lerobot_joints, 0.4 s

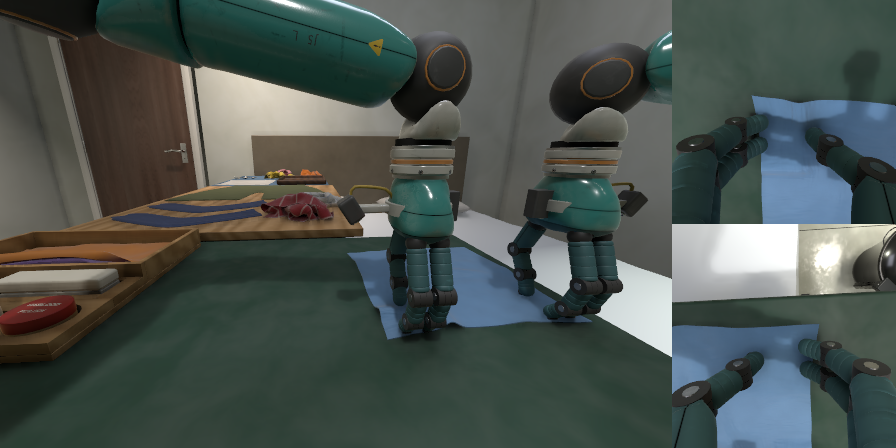R joints 84 75 -64 111 85 -83 -130, 474 -260 818, 0 0 -100, -100 -9 0, 32, tips 0 -27 146, 12 21 146, -12 22 146. L joints 114 24 -87 86 -87 77 92, 450 -84 818, -1 0 -100, 99 11 -1, 34, tips 0 28 146, 12 -22 147, -12 -23 147. Torso joints 408. Base. Head 0 15. Camera 193 0 985, 97 0 -26, 0 -100 0
{"right_j1.pos": 84.1, "right_j2.pos": 75.1, "right_j3.pos": -64.5, "right_j4.pos": 111.0, "right_j5.pos": 85.4, "right_j6.pos": -82.7, "right_j7.pos": -129.6, "right_grip.pos": 25, "right_thumb_x.pos": 0.0, "right_thumb_y.pos": -27.3, "right_thumb_z.pos": 146.1, "right_index_x.pos": 11.5, "right_index_y.pos": 21.0, "right_index_z.pos": 146.4, "right_middle_x.pos": -11.5, "right_middle_y.pos": 22.0, "right_middle_z.pos": 146.3, "left_j1.pos": 114.1, "left_j2.pos": 24.0, "left_j3.pos": -87.2, "left_j4.pos": 85.8, "left_j5.pos": -87.0, "left_j6.pos": 77.5, "left_j7.pos": 91.8, "left_grip.pos": 27, "left_thumb_x.pos": 0.0, "left_thumb_y.pos": 28.4, "left_thumb_z.pos": 146.4, "left_index_x.pos": 11.5, "left_index_y.pos": -22.2, "left_index_z.pos": 146.8, "left_middle_x.pos": -11.5, "left_middle_y.pos": -22.6, "left_middle_z.pos": 146.7, "t1.pos": 407.9, "forward.pos": 0.0, "left.pos": 0.0, "turn_left.pos": 0.0, "pan.pos": 0.0, "tilt.pos": 15.0}

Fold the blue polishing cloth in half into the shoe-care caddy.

{"right_j1.pos": 85.4, "right_j2.pos": 75.6, "right_j3.pos": -63.6, "right_j4.pos": 111.1, "right_j5.pos": 87.3, "right_j6.pos": -84.8, "right_j7.pos": -129.8, "right_grip.pos": 24, "right_thumb_x.pos": 0.0, "right_thumb_y.pos": -24.4, "right_thumb_z.pos": 145.8, "right_index_x.pos": 11.5, "right_index_y.pos": 22.7, "right_index_z.pos": 146.9, "right_middle_x.pos": -11.5, "right_middle_y.pos": 23.5, "right_middle_z.pos": 146.8, "left_j1.pos": 115.2, "left_j2.pos": 24.5, "left_j3.pos": -86.1, "left_j4.pos": 85.9, "left_j5.pos": -85.2, "left_j6.pos": 78.9, "left_j7.pos": 91.3, "left_grip.pos": 23, "left_thumb_x.pos": 0.0, "left_thumb_y.pos": 24.3, "left_thumb_z.pos": 146.0, "left_index_x.pos": 11.5, "left_index_y.pos": -23.3, "left_index_z.pos": 147.0, "left_middle_x.pos": -11.5, "left_middle_y.pos": -23.5, "left_middle_z.pos": 146.9, "t1.pos": 407.8, "forward.pos": 0.1, "left.pos": 0.1, "turn_left.pos": 0.0, "pan.pos": 0.0, "tilt.pos": 15.0}
